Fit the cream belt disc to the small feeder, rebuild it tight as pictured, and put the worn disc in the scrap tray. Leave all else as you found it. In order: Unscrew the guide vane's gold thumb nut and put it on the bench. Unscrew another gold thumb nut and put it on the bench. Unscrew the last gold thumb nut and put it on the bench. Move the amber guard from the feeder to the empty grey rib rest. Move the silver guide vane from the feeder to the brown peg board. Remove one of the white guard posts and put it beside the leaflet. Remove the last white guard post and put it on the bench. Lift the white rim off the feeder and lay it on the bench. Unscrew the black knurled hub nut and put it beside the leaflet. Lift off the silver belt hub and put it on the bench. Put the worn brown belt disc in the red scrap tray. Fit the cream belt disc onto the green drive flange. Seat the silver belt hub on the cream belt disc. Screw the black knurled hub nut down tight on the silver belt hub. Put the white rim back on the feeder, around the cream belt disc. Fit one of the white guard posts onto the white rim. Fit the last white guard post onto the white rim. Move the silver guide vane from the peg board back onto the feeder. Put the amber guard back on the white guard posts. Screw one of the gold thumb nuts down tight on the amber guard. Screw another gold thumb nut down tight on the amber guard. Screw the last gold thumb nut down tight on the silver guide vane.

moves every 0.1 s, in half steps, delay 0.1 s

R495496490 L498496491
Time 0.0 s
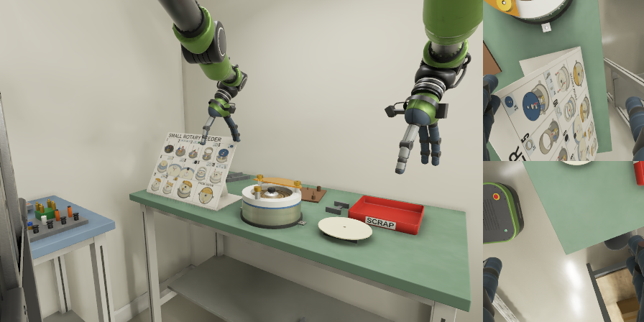C511 R597530412500600500582500557126t500425646i512574647m488574647e566446352 L479531524500600500418500442126t500575645i512426647m488426647e473457451

R495490490e499500498 L498490491e502484501
R497476491e499488498 L498476491e502476501
R497462491e500466500 L497460489e501474498
R495452490e500460500 L497452489e500456500
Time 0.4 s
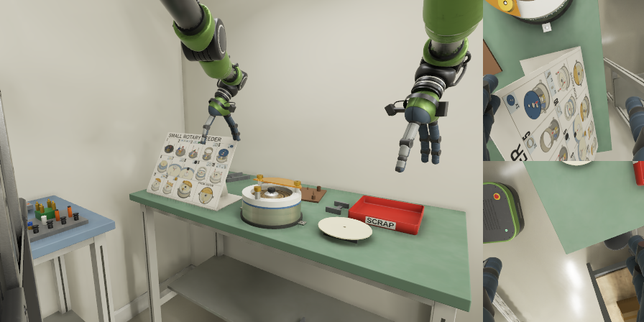C511 R597529412500600500582500557126t500425646i512574647m488574647e566446352 L479529525500600500418500442126t500575645i512426647m488426647e474456451

R495458490e499468498 L497456489e502452501
Re497488497 Le501462502
R495488490e497502495 Le502476501
Re497506497
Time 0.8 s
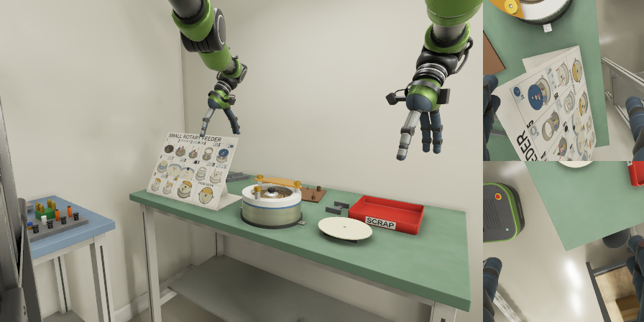C511 R597523411500600500582500557126t500425646i512574647m488574647e566439352 L479523524500600500418500442126t500575645i512426647m488426647e474450451

hold
hold
hold
L498496493502500499500t500499500i500501500m500501500
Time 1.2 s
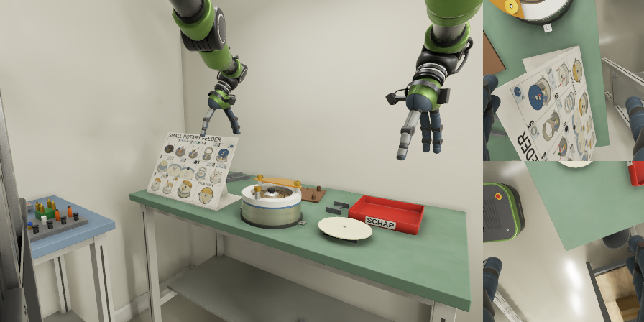C511 R597523412500600500582500557126t500425646i512574647m488574647e566439352 L479523525500600500418500442126t500575645i512426647m488426647e474449451

L500500515515500498500t500491500i500509500m500509500
L505502533524504497500t500488500i500512500m500512500
L504494522518524497500t500489500i500511500m500511500
L499482496504548501500t500489500i500511500m500511500
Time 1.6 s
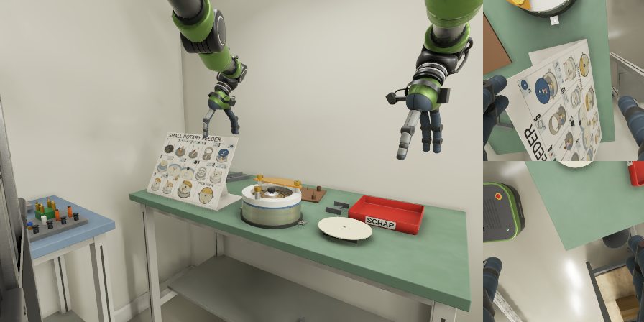C511 R597523412500600500582500557126t500425646i512574647m488574647e566440352 L479524529501600507418505444112t500565646i512436647m488436647e473451451

L495474469490574505500t500489500i500511500m500511500
L493468460485596508500t500489500i500511500m500511500
R495496488 L494464465488610507500t500489500i500511500m500511500
L496466478492618506500t500489500i500511500m500511500
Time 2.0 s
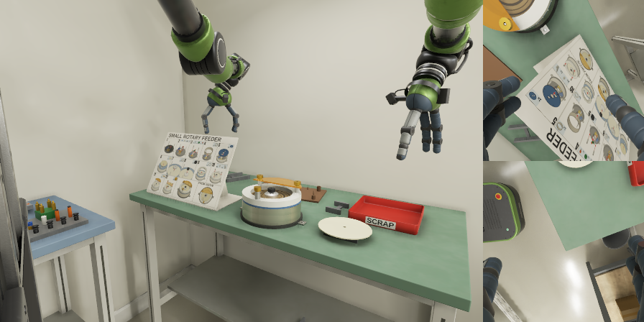C511 R597523412500600500582500557126t500425646i512574647m488574647e566441352 L479520526502600503401502483086t500552646i512449647m488449647e474465444

L497466489497620503500t500489500i500511500m500511500
L497468495499620502500t500489500i500511500m500511500
L499468498502620501500t500489500i500512500m500512500
L499468498502620501500t500488500i500512500m500512500
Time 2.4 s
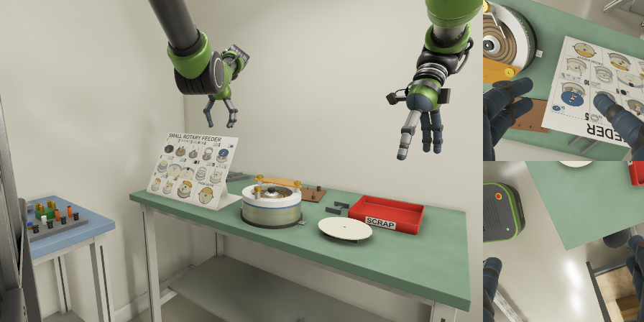C511 R597523411500600499582500557126t500425646i512574647m488574647e566440352 L479515524501600499414501550059t500539646i512462647m488462647e472478435

L499468498502614501500t500488500i500512500m500512500
L499470498502606501500t500493498i500506499m500506499
L497478497502578501500t500477492i500518495m500518495
L499486498502546499500t500492498i500506499m500506499
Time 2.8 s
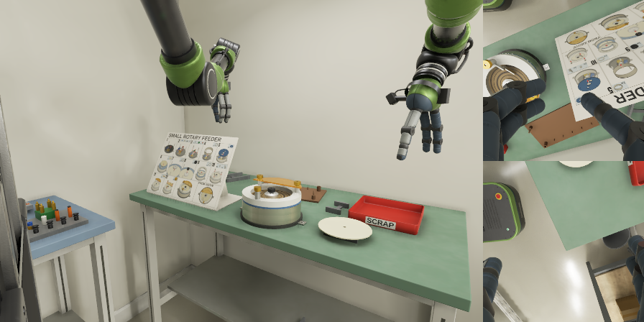C511 R597523411500600500582500557126t500425646i512574647m488574647e566440352 L479510524500600499462501592034t500526645i512474646m488474646e468485430

Lt500481493i500516495m500516495
Lt500509504i500494502m500494502
hold
L499498496500500500500i500491503m500491503
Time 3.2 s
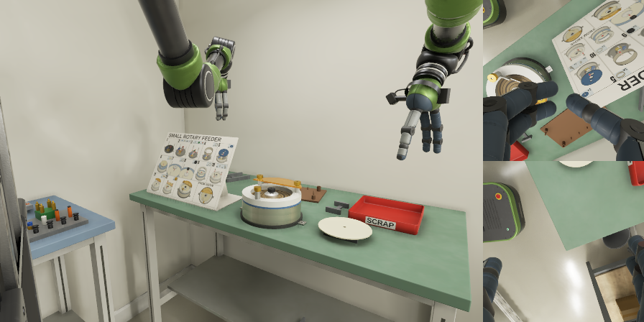C511 R597523411500600500582500557126t500425646i512574647m488574647e566440352 L479509525500600500474500597015t500515643i512483645m488483645e467486429

hold
B501506504
Lt500501500 B502515511
L496500501 B503525519
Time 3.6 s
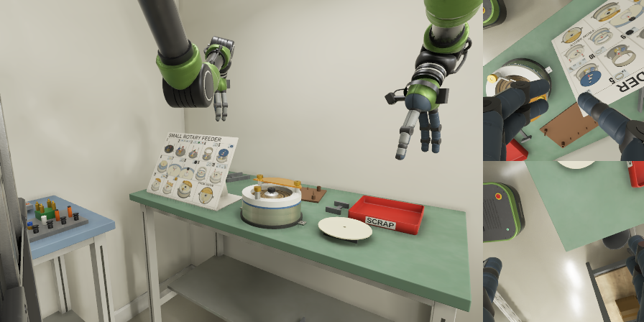C511 R596523413500600500581500558126t500425646i512574647m488574647e566440353 L477509525500600500474500596029t500524645i512477646m488477646e466486429

B503533525
B504542531
B505548535
B505552539
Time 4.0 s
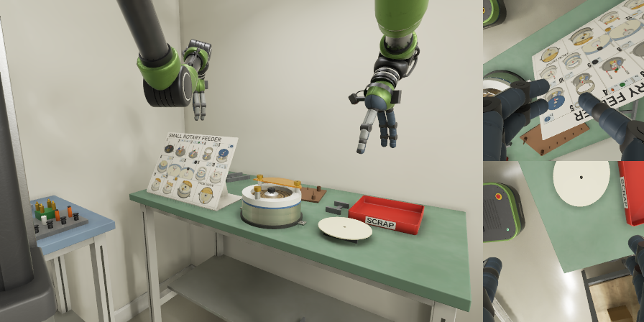C511 R579523436500600500577500564126t500425646i512574647m488574647e556440371 L452509539500600500466500594030t500524645i512477646m488477646e451486440

B505554541
B505555541
B505553540
B504550538
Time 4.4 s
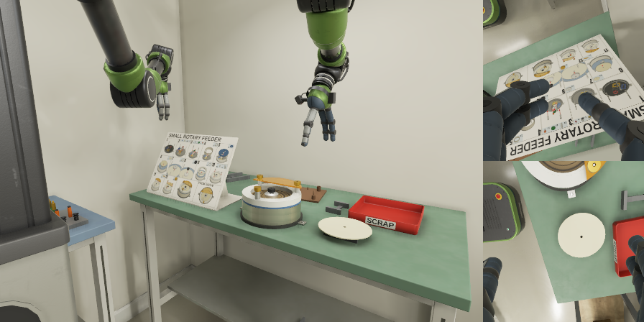C511 R551523468500600499568500573126t500425646i512574647m488574647e536440400 L413510555500600500455500589030t500524645i512477646m488477646e424486457

B504545534
B504539529
B503530523
B502521516
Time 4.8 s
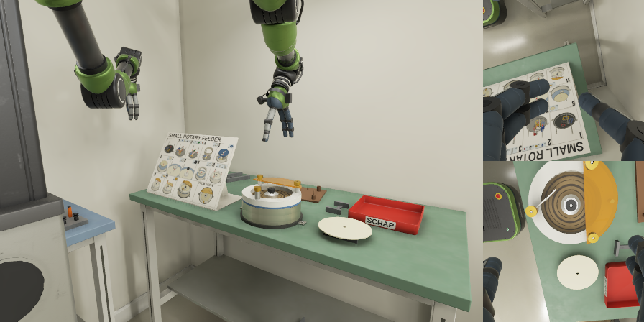C511 R526523491500600499561500579126t500425646i512574647m488574647e517440423 L380510565501600500447501585030t500524645i512477646m488477646e399486468

B502511508
hold
hold
hold
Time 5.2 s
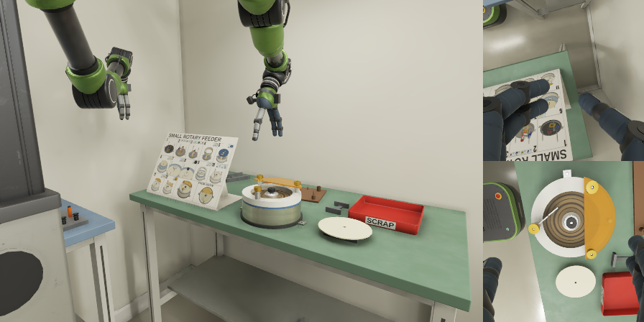C511 R521523496500600499560500580126t500425646i512574647m488574647e511440430 L373509566501600500445500584030t500524645i512477646m488477646e392486471

hold
hold
hold
hold
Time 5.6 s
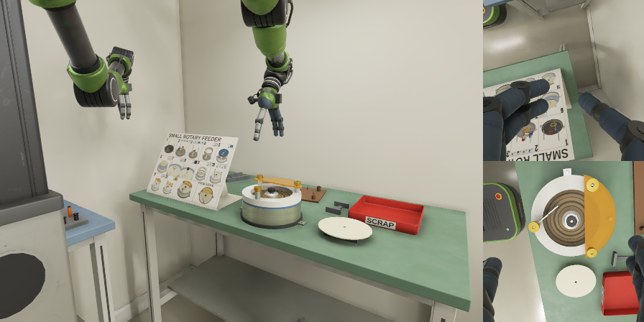C511 R521523495500600500560500580126t500425646i512574647m488574647e511440429 L374509566500600500445500584030t500524645i512477646m488477646e392486471

hold
hold
R515514498504520487500t500505500i500495500m500495500e495546488
R527532506507542471500t500512500i500488500m500488500e490578478
